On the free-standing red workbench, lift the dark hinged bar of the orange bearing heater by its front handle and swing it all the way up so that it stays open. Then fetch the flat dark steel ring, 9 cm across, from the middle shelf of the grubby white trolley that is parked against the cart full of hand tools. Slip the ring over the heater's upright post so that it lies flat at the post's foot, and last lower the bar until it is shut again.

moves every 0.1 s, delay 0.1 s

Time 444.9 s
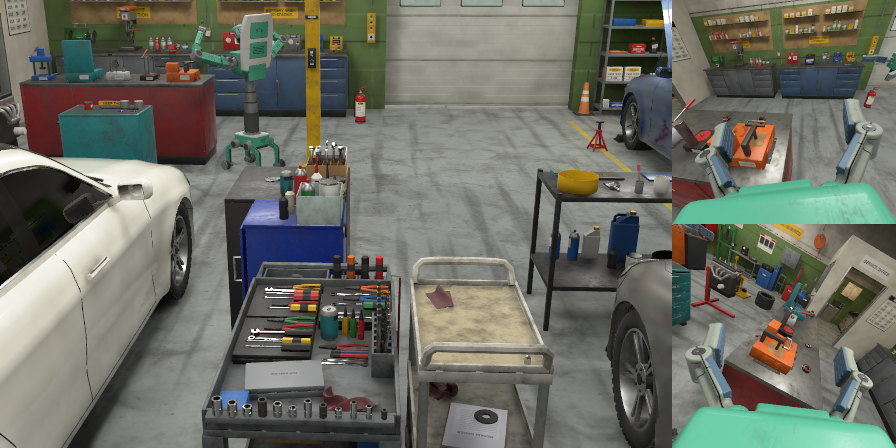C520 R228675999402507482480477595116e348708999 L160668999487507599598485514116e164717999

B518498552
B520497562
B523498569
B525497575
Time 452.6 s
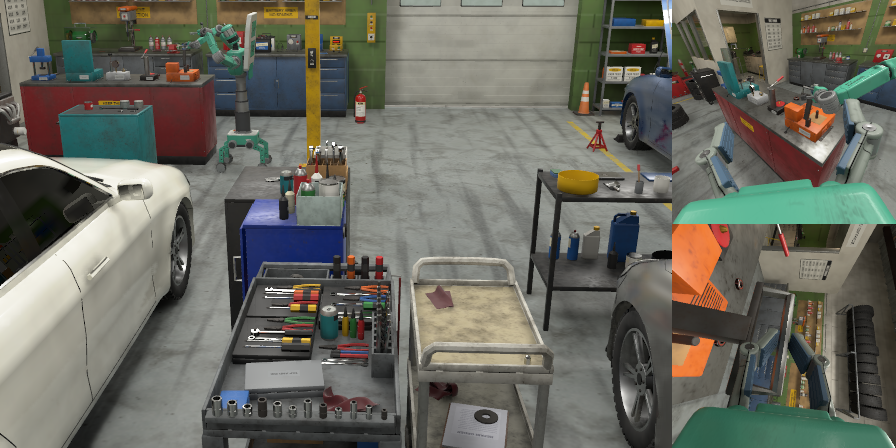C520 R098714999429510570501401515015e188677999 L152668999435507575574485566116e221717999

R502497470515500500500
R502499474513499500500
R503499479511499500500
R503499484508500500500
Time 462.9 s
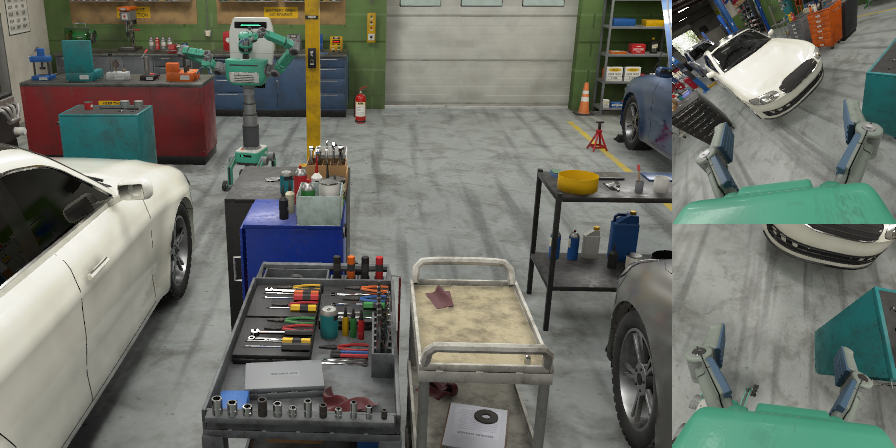C520 R213741999495568427400500507116e150701999 L316663999444526421423519561116e421687999

B546545578
B544543575
B541540570
B537536564
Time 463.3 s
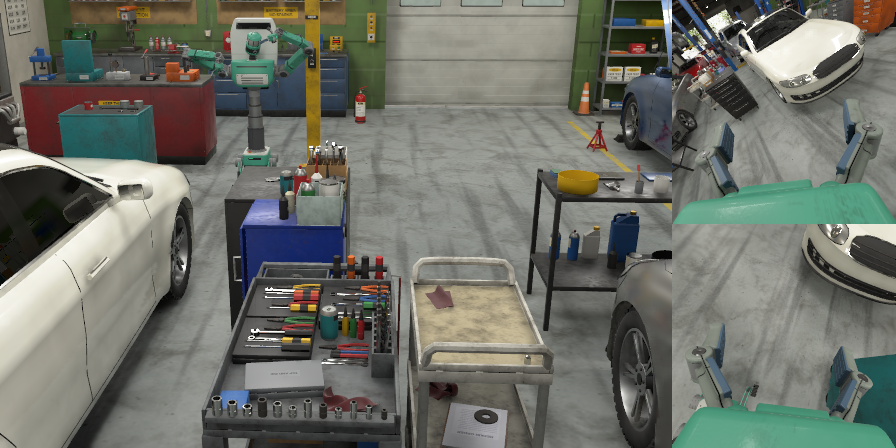C520 R254741999511568428401500485116e173701999 L364663999463526411411519542116e447687999

B534533558
B531529551
B527525545
B522520537
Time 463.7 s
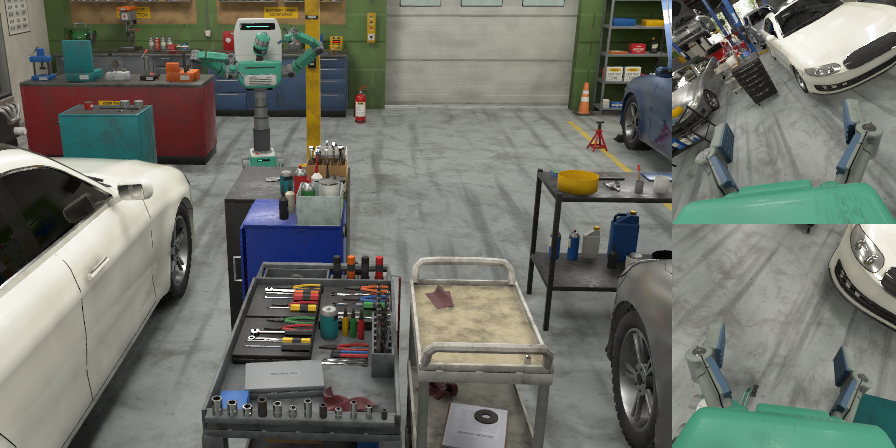C520 R289740999522568430405500469116e196701999 L400663999478526406406519527116e465686999

B517516529
B513511521
B508507512
hold
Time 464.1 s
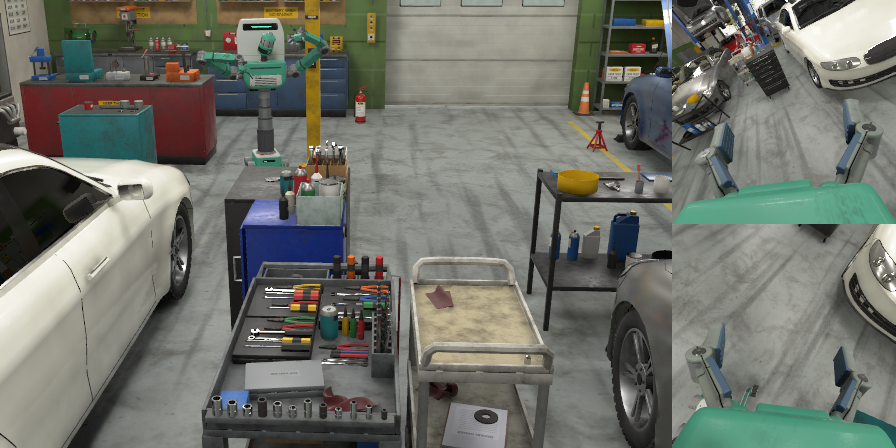C520 R307740999528568432408500462116e207701999 L417663999486526404404518519116e472686999

hold
hold
hold
hold
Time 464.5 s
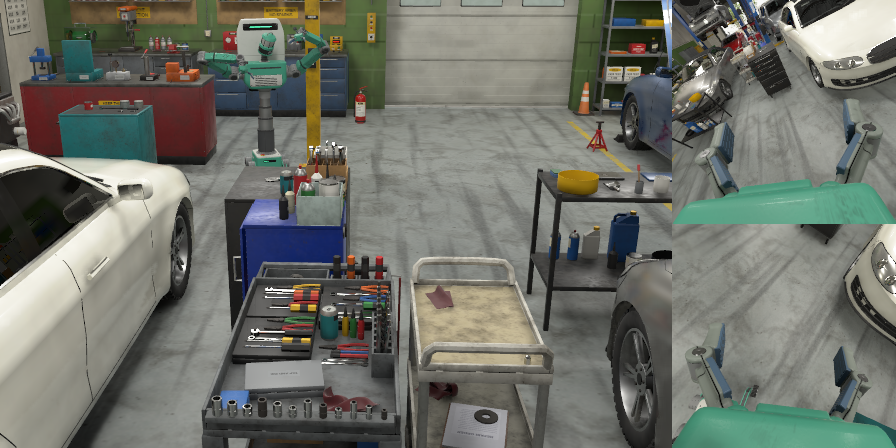C520 R307740999528568432408500461116e208701999 L417663999486526404404519519116e472686999

hold
hold
hold
hold
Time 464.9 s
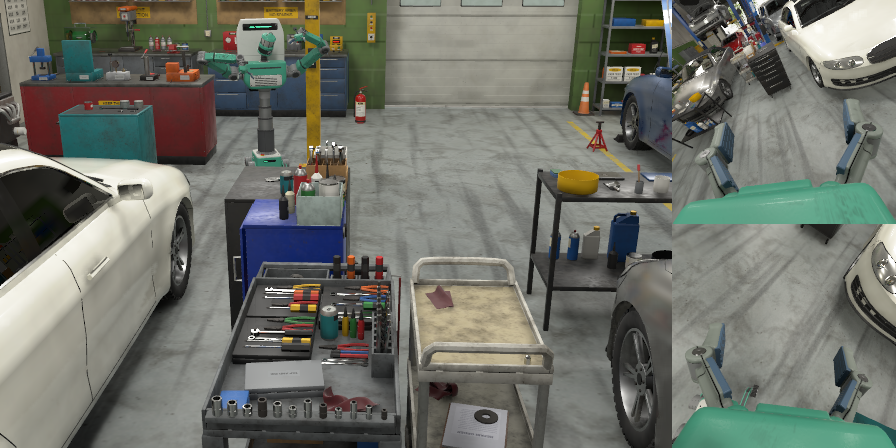C520 R307740999528568432408500461116e208701999 L417663999486526404404519519116e473686999

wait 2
B503500500
B508501500
B513502500
B517503500
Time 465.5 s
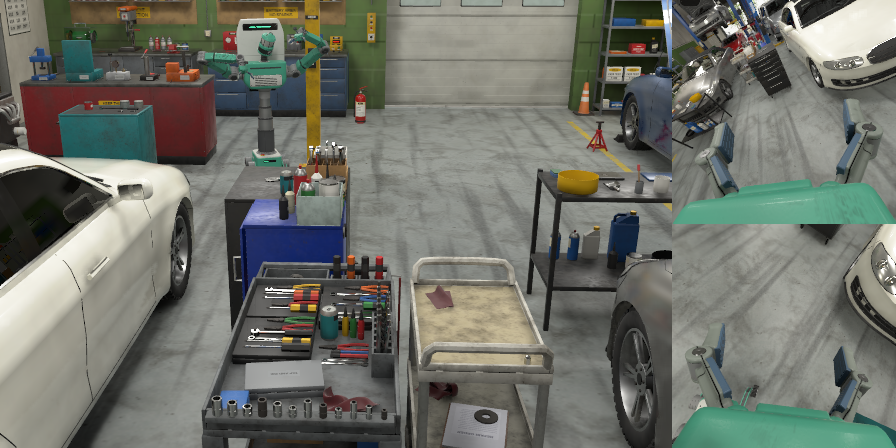C520 R307740999528568432408500461116e209701999 L417663999486526404404519519116e474686999

B522503501
B528503501
B532504501
B536505500
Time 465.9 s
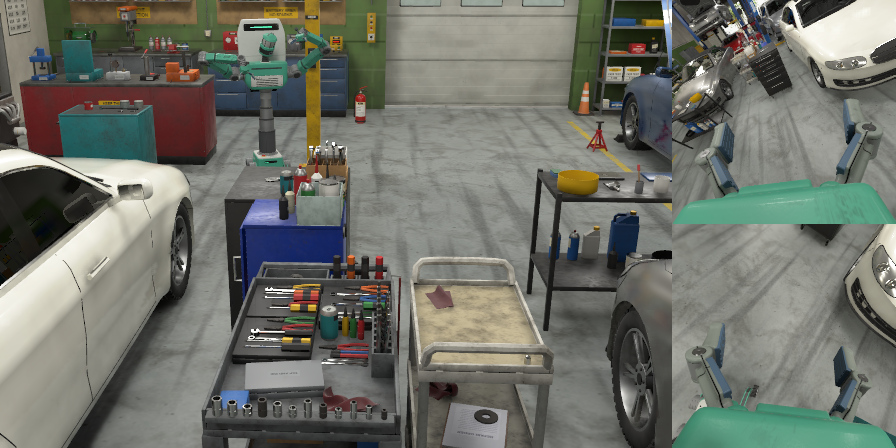C520 R312740999528568432408500461116e213701999 L422663999486526404404519519116e478686999

B541506500
B545506501
B549507501
B553507501
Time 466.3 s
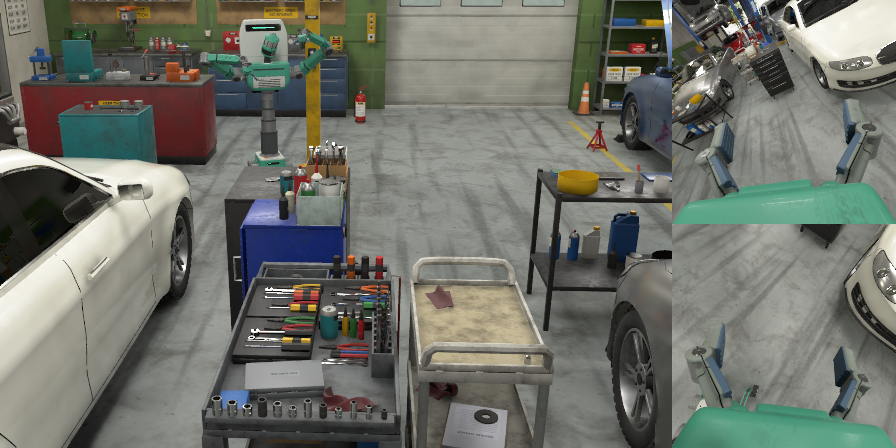C520 R319740999528568432408500461116e221701999 L429663999487526404404519519116e485686999

B557507501
B559508501
B562508501
B565509501
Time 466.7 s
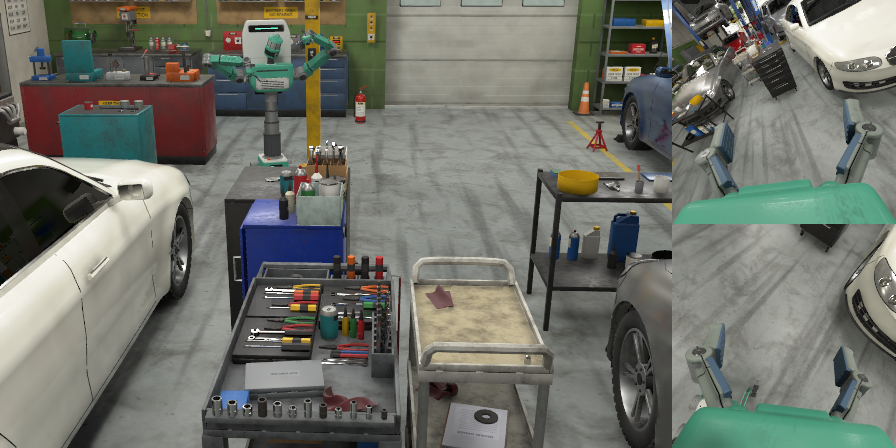C520 R328740999529568433408500461116e231701999 L438663999487526404404519518116e495686999

B568509502
B571510502
B572509501
B574510501
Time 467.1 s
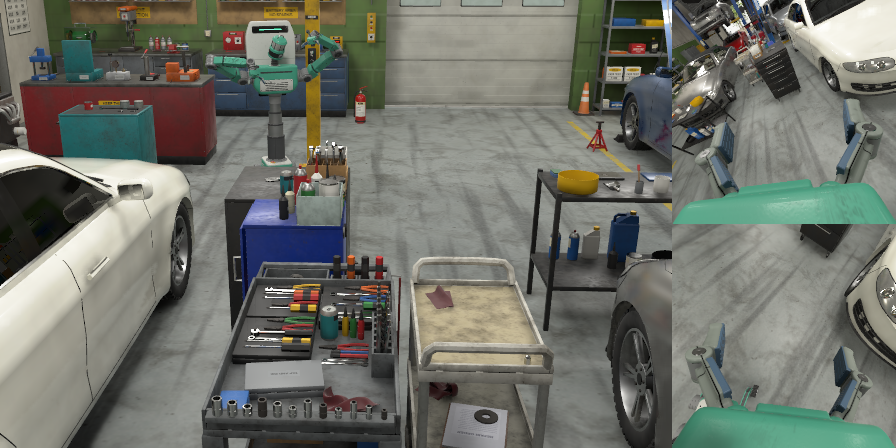C520 R341740999529568433408500460116e243701999 L451663999487526404403519518116e506686999

B576510501
B577510501
B576510502
B577511502
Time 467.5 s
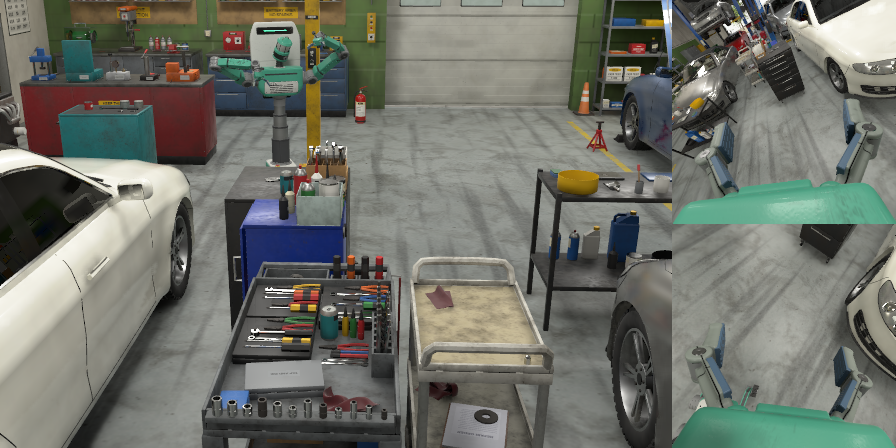C520 R354740999529568433408500460116e256701999 L464663999488526404403519518116e519686999

B577511501
B578510501
B576510502
B576510502
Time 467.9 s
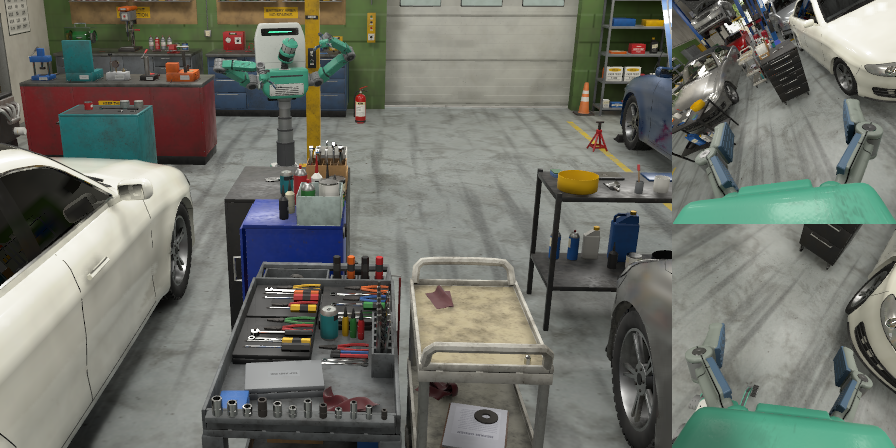C520 R367740999529568433408500460116e269701999 L477663999488526404403519517116e532686999

B574510501
B574510501
B572510501
B569509501
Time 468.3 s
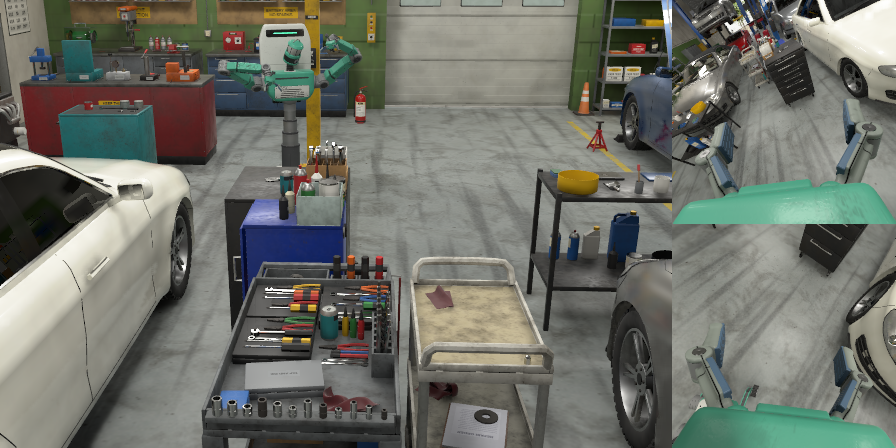C520 R379740999530568433409500459116e279701999 L489663999488526404403519517116e542686999

B566509501
B564509501
B561508501
B558507501
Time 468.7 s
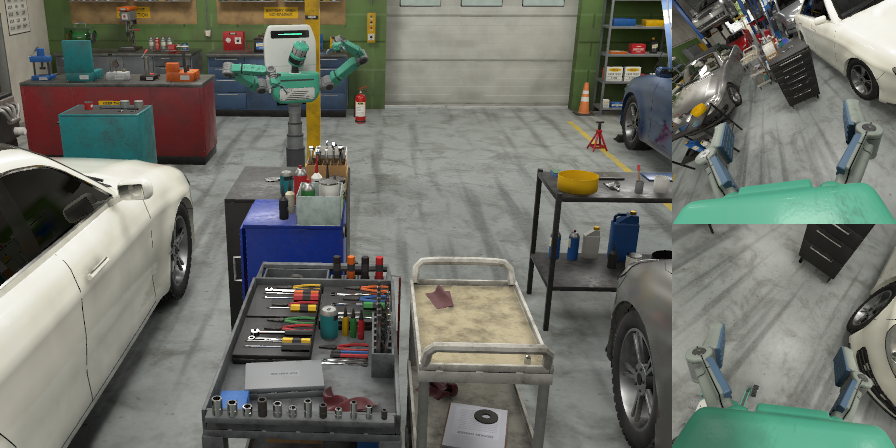C520 R392740999530568433409500459116e293701999 L502663999489526404403519517116e556686999

B554507501
B551507501
B547507501
B543506501
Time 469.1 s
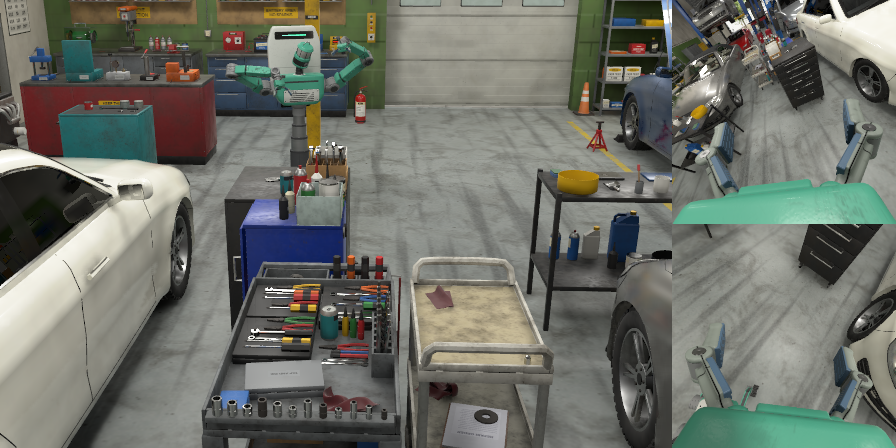C520 R402740999530568433409500459116e303701999 L512663999489526404403519516116e565686999

B539505501
B534504501
B529504501
B525503500
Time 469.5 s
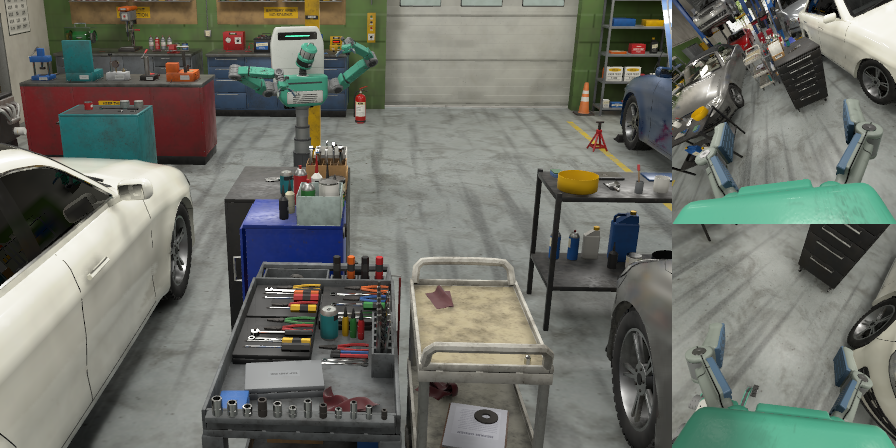C520 R409741999530568433409500459116e309701999 L519664999489526404403519516116e571686999

B520503500
B515502500
B510502500
B505501500
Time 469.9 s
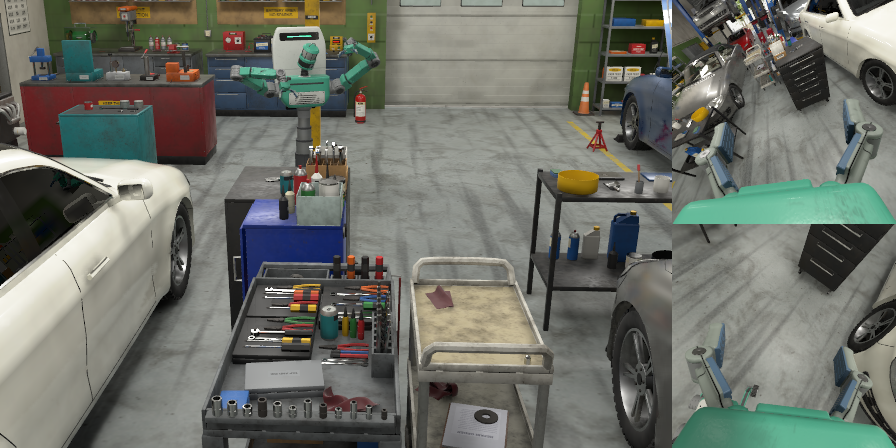C520 R412740999530568433409500459116e312701999 L522663999489526404403519516116e574686999

B503500500
B505500501
B509501501
B514502500
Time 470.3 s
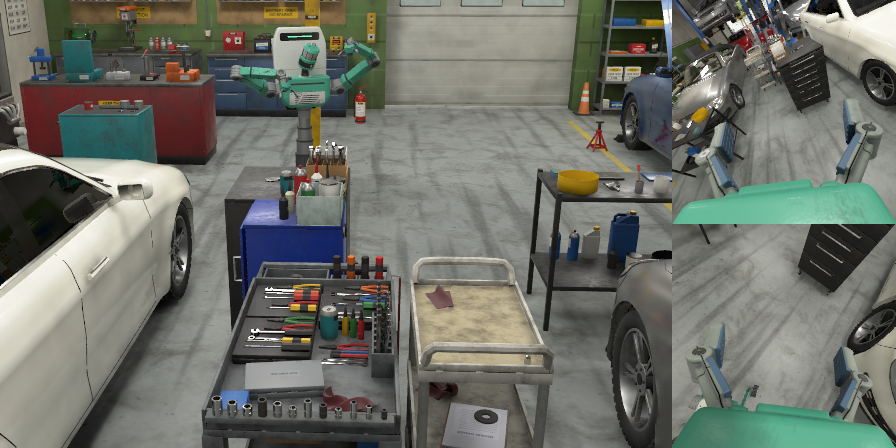C520 R413740999530568433409500458116e313701999 L523663999489526404403519516116e575686999

B519503500
B524503501
B529504501
B534504501
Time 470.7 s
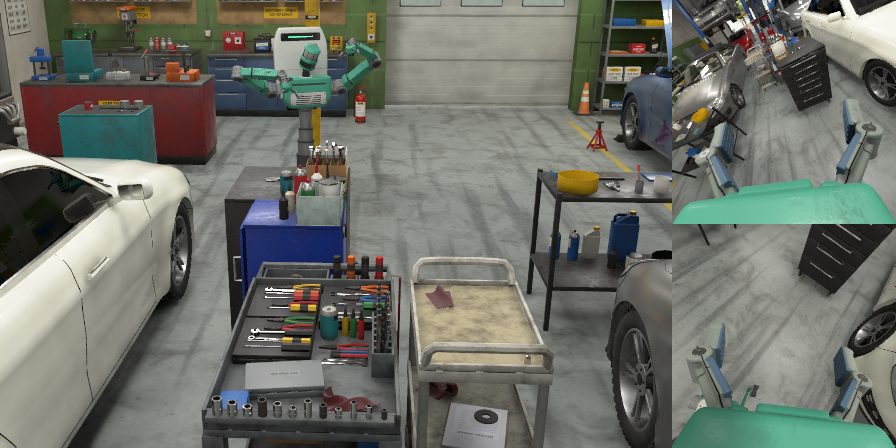C520 R417740999531568433409500458116e317701999 L527663999490526404403519516116e579686999

B538505501
B541505502
B546506502
B550507502
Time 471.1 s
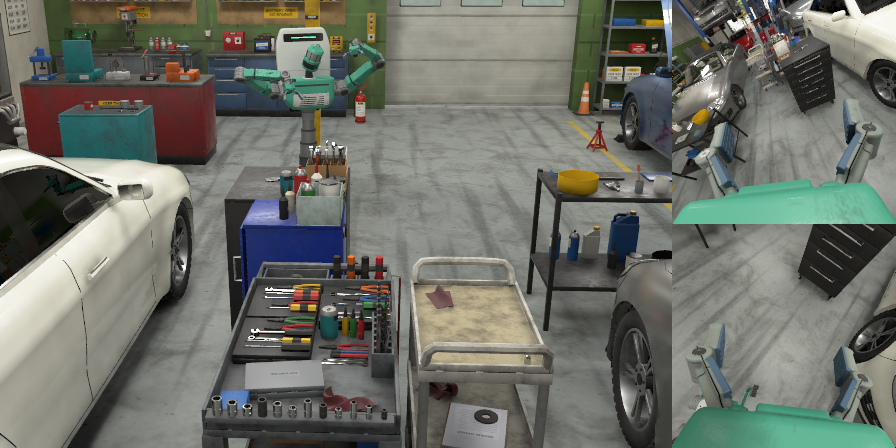C520 R424740999531568433409500458116e325701999 L534663999490526404403519515116e586686999

B554507502
B557507502
B560508502
B563509502
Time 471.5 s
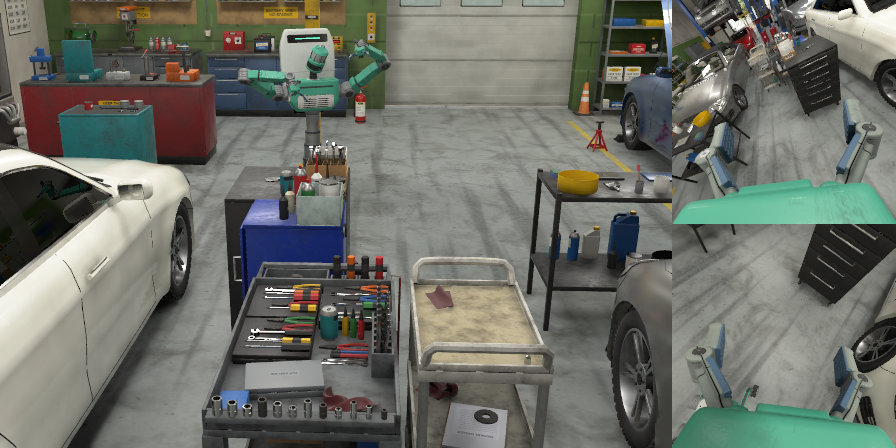C520 R435740999531568434410500457116e335701999 L544663999490526404403519515116e596686999

B566509502
B569509502
B571509502
B573509502
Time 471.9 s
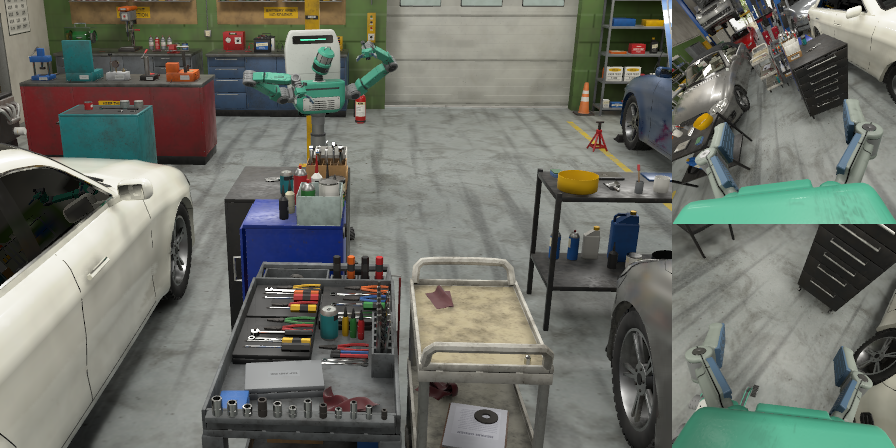C520 R448740999532568434410500457116e348701999 L557663999491526404403519514116e609686999

B574509503
B575510503
B576510503
B578510502
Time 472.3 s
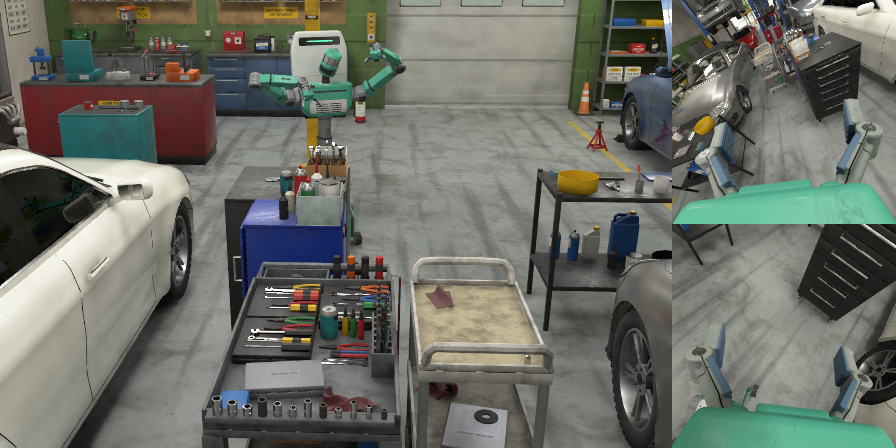C520 R462740999532568434410500456116e362701999 L571663999492526404403519513116e622686999

B578510502
B577511503
B577510503
B577510503
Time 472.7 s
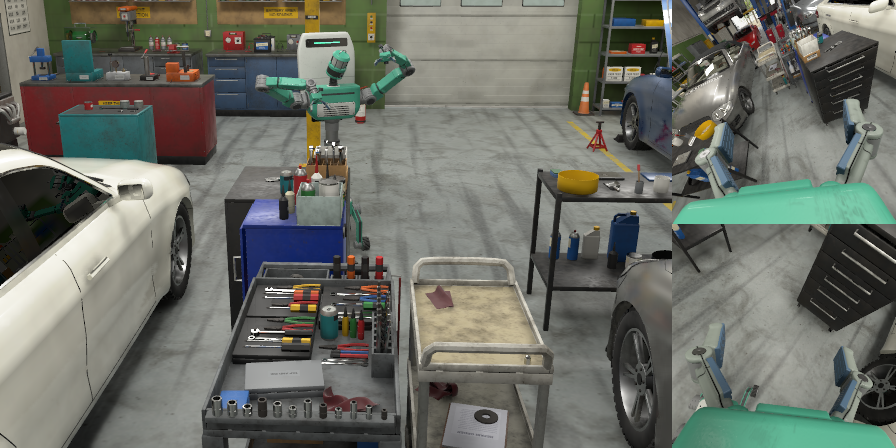C520 R477741999533568434410500456116e377701999 L587663999493526404403519513116e637686999

B576510503
B574510502
B574509502
B571509502
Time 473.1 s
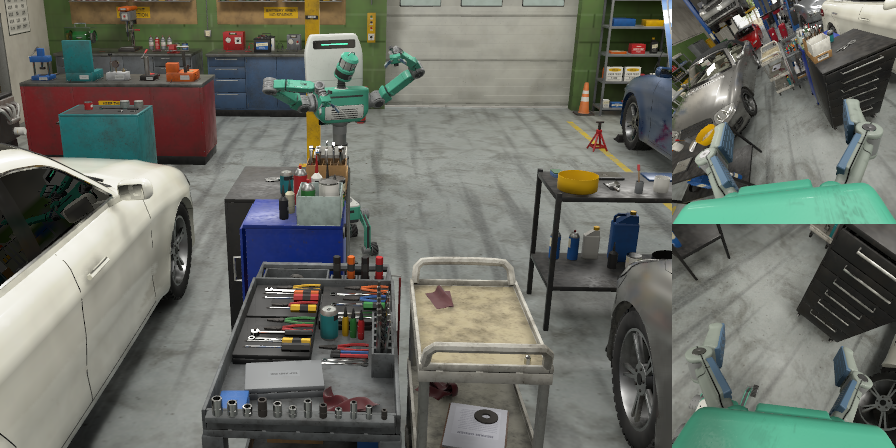C520 R493740999533568435411500455116e392701999 L602663999493526404403519512116e651686999

B569509503
B567509502
B565509502
B561508502
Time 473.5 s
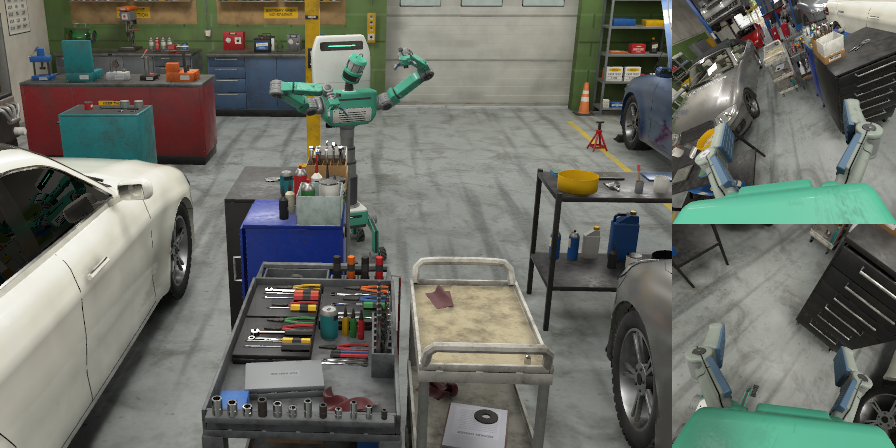C520 R507740999533568435411500454116e406701999 L615663999494526404402519511116e664686999

B557507502
B554507502
B551507502
B547506502
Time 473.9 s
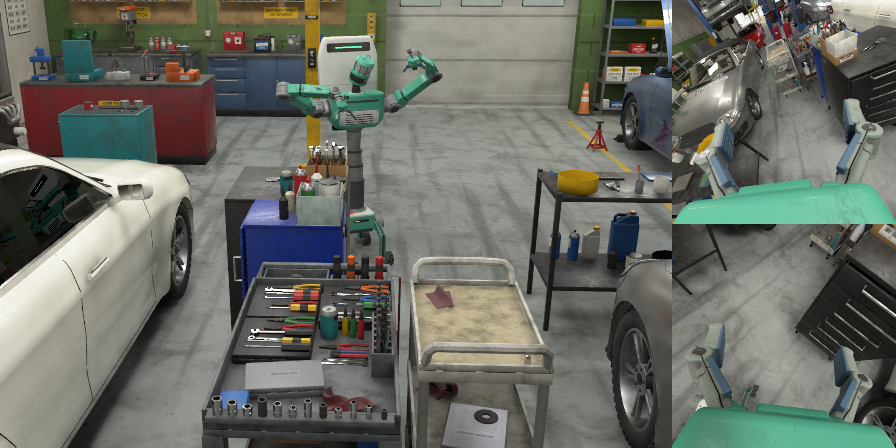C520 R518740999534568435411500454116e417701999 L627663999494526404402519511116e674686999

B544506501
B539505501
B535504501
B530504501
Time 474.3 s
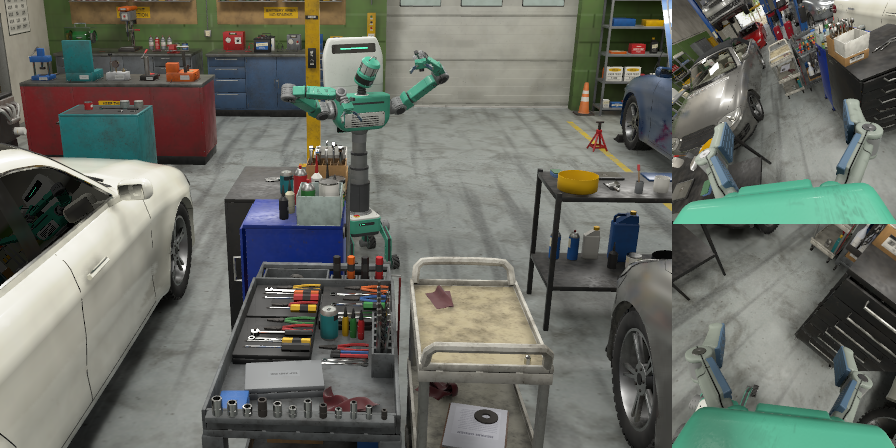C520 R527741999534568435412500453116e425701999 L636664999495526404402519510116e682686999

B526504501
B520503501
B516502501
B511501500
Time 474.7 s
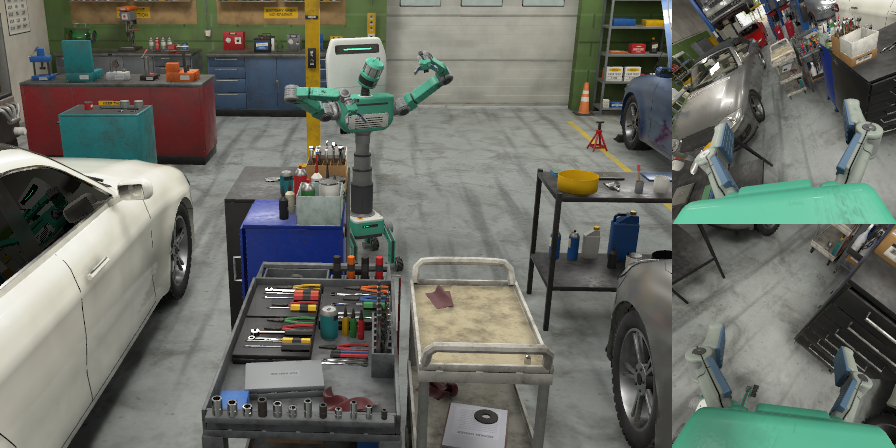C520 R533740999534568435412500453116e430701999 L641664999495526404402519510116e686686999

B506500500
B503500500
B504501500
B508501500
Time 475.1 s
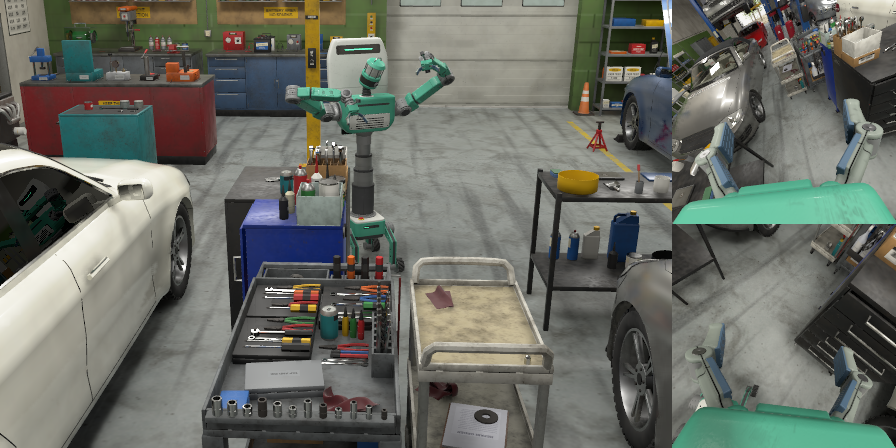C520 R533740999534568435412500453116e431701999 L642663999495526404402519510116e687686999

B513502500
B518503501
B523503501
B528503500
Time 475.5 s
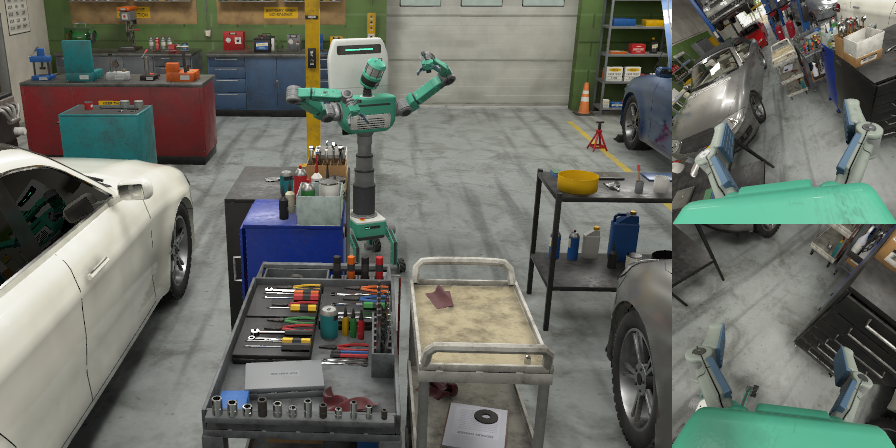C520 R536740999534568435412500453116e434701999 L645663999495526404402519510116e691686999

B532504500
B536505501
B541506501
B545506501
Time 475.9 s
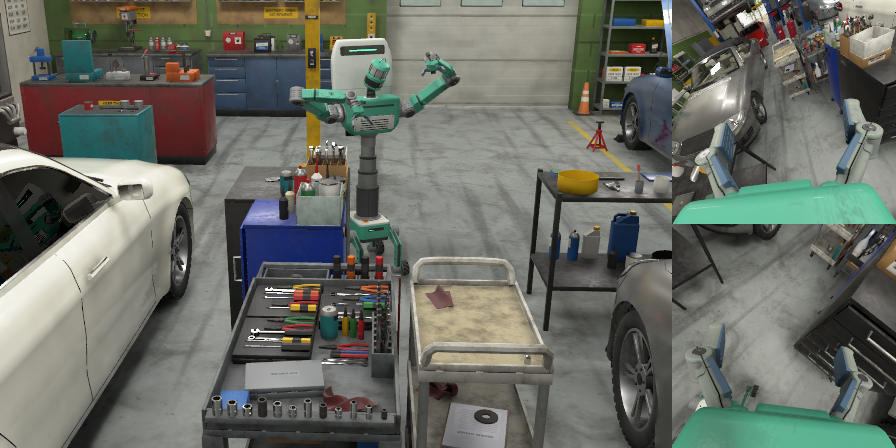C520 R543740999535568435412500453116e441701999 L652663999495526404402519510116e698686999

B549507501
B553507501
B556508501
B559508501
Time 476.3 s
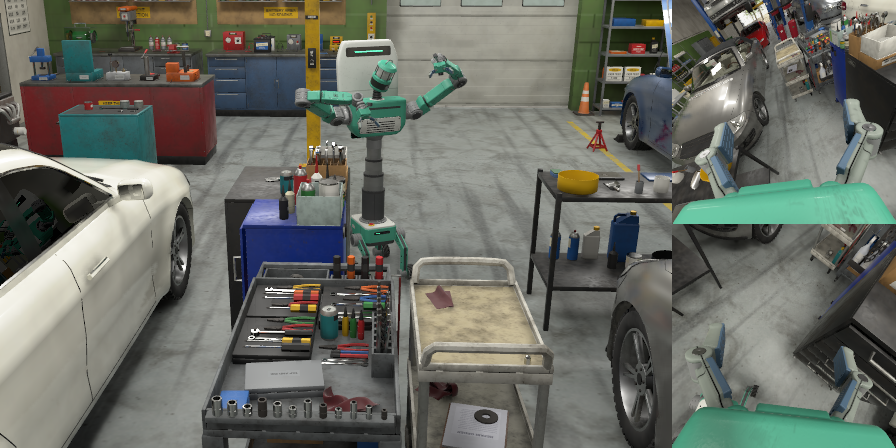C520 R554740999535568435412500453116e452701999 L662663999496526404402519510116e708686999

B562508501
B565508501
B567509501
B570510501
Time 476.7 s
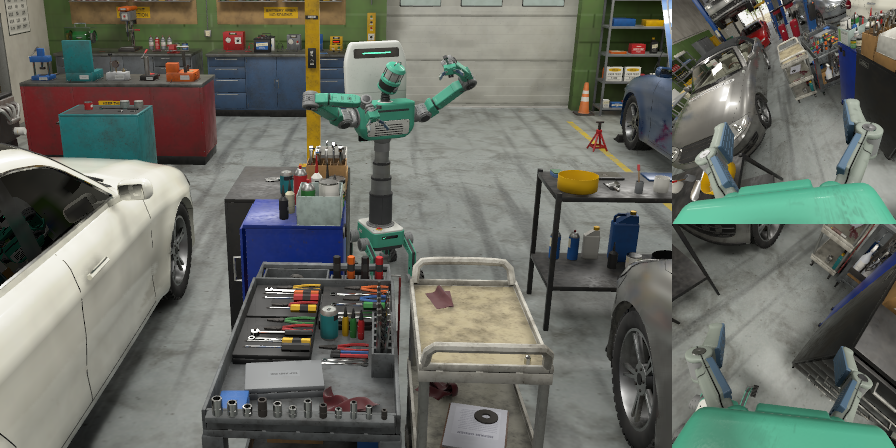C520 R567740999535568436412500452116e465701999 L675663999496526404402519509116e721686999

B573510501
B574510501
B575510502
B576510502
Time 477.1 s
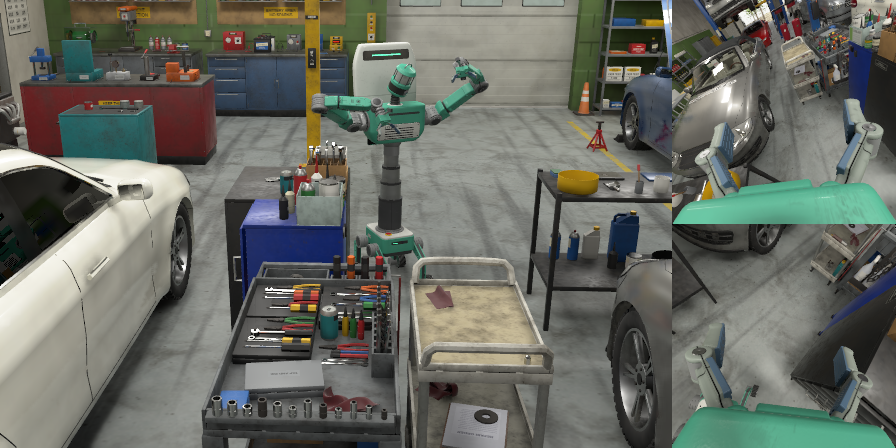C520 R582740999535568436412500452116e480701999 L690663999496526404402519509116e736686999

B577510501
B577510501
B578511501
B577511501
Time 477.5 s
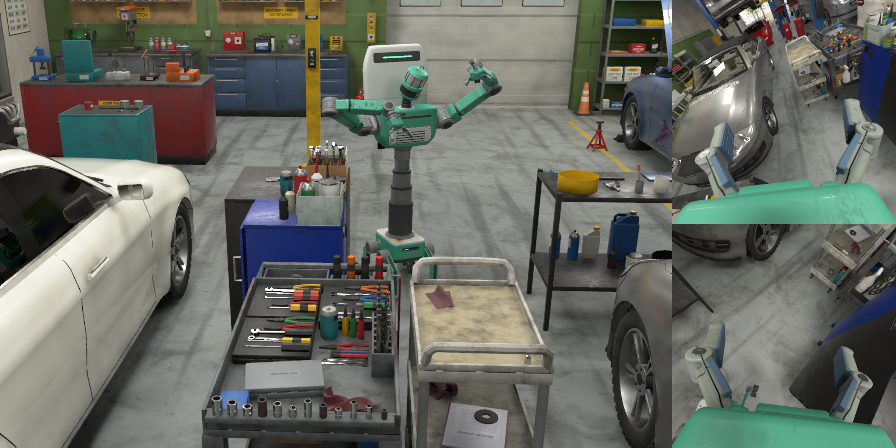C520 R598740999535568436412500452116e496701999 L706663999497526404402519509116e752686999

B577511502
B576510502
B575510501
B573510501
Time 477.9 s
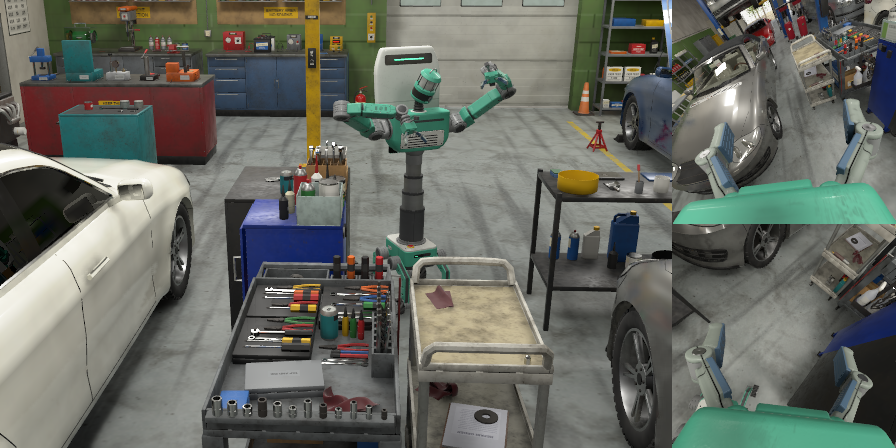C520 R615740999536568436413500451116e513701999 L723663999497526403402519508116e767686999

B572510501
B571509501
B568509501
B565509502
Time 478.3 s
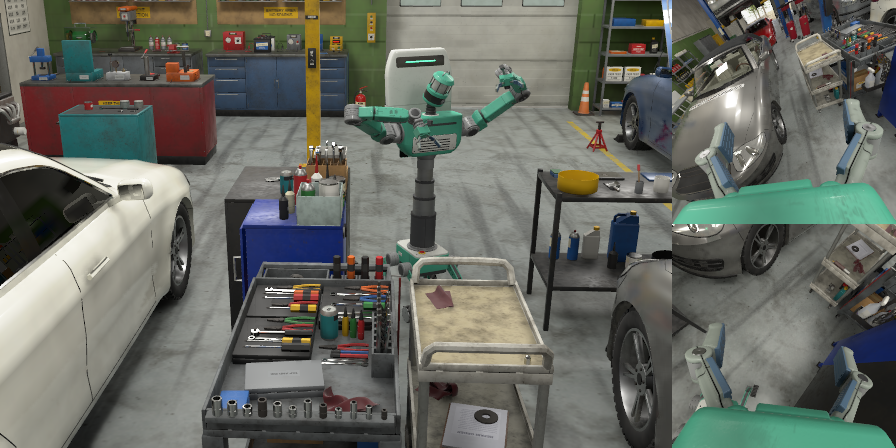C520 R630740999536568436413500451116e527701999 L738663999497526403402519508116e782686999

B563508501
B560508501
B556508501
B553507501
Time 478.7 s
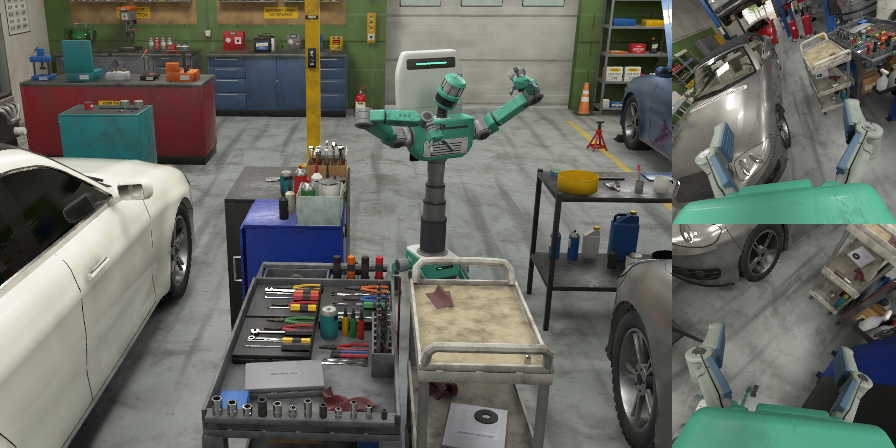C520 R643740999536568436413500451116e540701999 L751663999498526403402519507116e794686999

B549506501
B545506501
B541506501
B537505501
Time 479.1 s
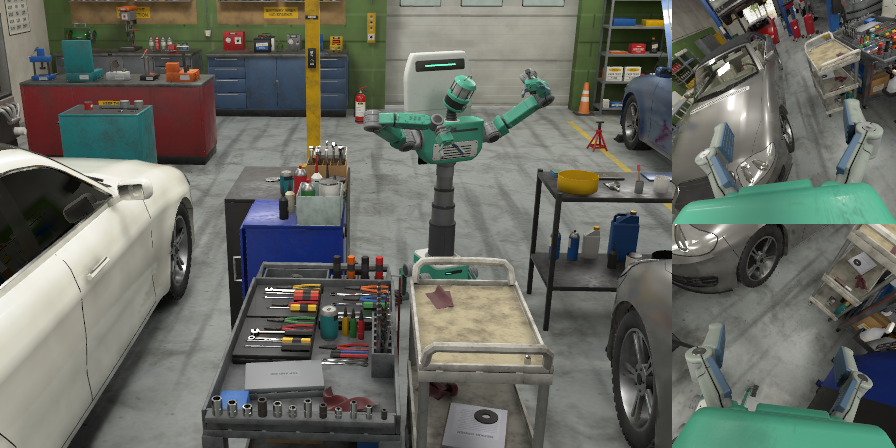C520 R653740999536568436413500451116e548701999 L761663999498526403402519507116e802686999

B533504500
B528504500
B523503500
B518502501
